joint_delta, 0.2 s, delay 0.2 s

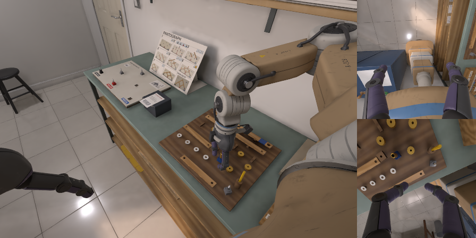R joints 106 68 -116 133 -77 -5 4, 261 -378 139, 0 0 -100, -87 50 0, 35, tips 0 -26 146, 0 26 146. L joints 128 2 -88 104 -82 37 -74, 280 48 352, 0 0 -100, 0 -100 0, 126, tips 0 75 146, 0 -74 147. Torso joints 577. Base. Head -40 42. Camera 80 -56 633, 57 -48 -67, -64 -77 0

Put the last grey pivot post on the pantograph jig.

R500500500499500500500501t500500500i500501500 L500500500499500500499500 B482500500 E500500
